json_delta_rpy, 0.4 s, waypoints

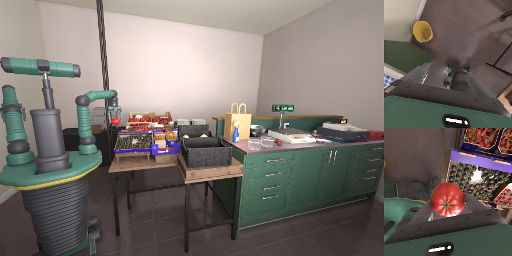R 230 -437 260, 0 -1 -100, 6 -100 1, 87. L 526 311 278, 0 0 -100, 0 -100 0, 110. Base. Camera -1454 -200 520, 81 -55 -20, -55 -83 2

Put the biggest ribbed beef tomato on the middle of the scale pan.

{"right": {"position": {"x": -1.0, "y": -0.1, "z": 1.0}, "rotation": {"roll": 0.1, "pitch": -0.1, "yaw": 0.0}, "grip": 0.76}, "left": {"position": {"x": -0.9, "y": -0.2, "z": 0.5}, "rotation": {"roll": 0.1, "pitch": -0.1, "yaw": 0.0}}, "base": {"forward": -98.0, "left": -18.1, "turn_left": 5.4}}
